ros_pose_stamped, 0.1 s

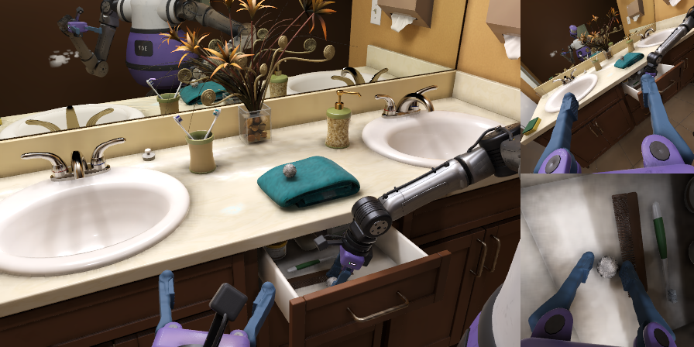R 415 -416 656, 35 3 -94, 26 -96 7, 43. L 437 97 1039, 33 -94 -8, -94 -32 -13, 100. Camera 228 447 1391, 35 -82 -45, -92 -38 -3
right_pose: {position: {x: 0.4150, y: -0.4164, z: 0.6557}, orientation: {x: 0.975, y: 0.136, z: 0.177, w: 0.010}}
right_gripper: {position: 0.0427}
left_pose: {position: {x: 0.4373, y: 0.0967, z: 1.0392}, orientation: {x: 0.572, y: -0.460, z: 0.578, w: 0.355}}
left_gripper: {position: 0.1000}

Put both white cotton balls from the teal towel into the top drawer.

right_pose: {position: {x: 0.4146, y: -0.4151, z: 0.6637}, orientation: {x: 0.975, y: 0.136, z: 0.177, w: 0.011}}
